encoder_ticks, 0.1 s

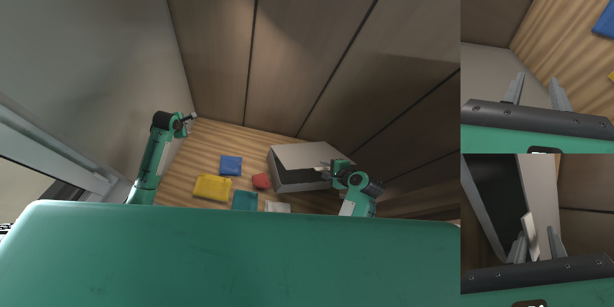R joints -12 3 29 124 31 -77 -120, 463 -406 1073, 68 9 -73, 72 10 68, 33. L joints 15 15 -10 107 15 -83 -63, 635 250 1105, 57 -8 -82, -80 -24 -54, 42. Torso joints 926. Base. Head 3 58. Camera 122 3 1702, 53 3 -85, 5 -100 0
1914,2085,2375,3453,2401,1173,687,33,2218,2216,1936,3266,2214,1101,1329,42,926,0,0,2048,2082,2707

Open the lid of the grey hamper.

1975,2113,2356,3461,2375,1091,731,30,2218,2216,1936,3265,2214,1103,1328,42,927,0,0,2048,2080,2707
